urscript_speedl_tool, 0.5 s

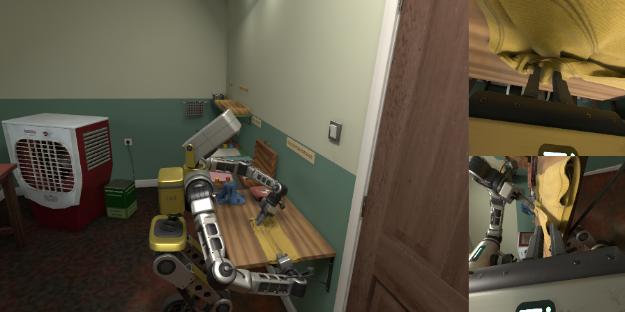R 217 793 1032, -14 18 97, 36 93 -11, 13. L 141 781 1306, -52 85 -11, 21 0 -98, 22. Base. Camera 1570, 1 31 95, 100 -3 0

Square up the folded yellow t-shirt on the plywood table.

speedl(in_tool([0.000, 0.001, -0.026, 0.00, 0.00, 0.00]), a=5) # right
rq_move(225) # right
speedl(in_tool([-0.055, 0.001, -0.028, 0.00, 0.46, 0.00]), a=5) # left
rq_move(211) # left
set_base([0.000, 0.000, 0.000])
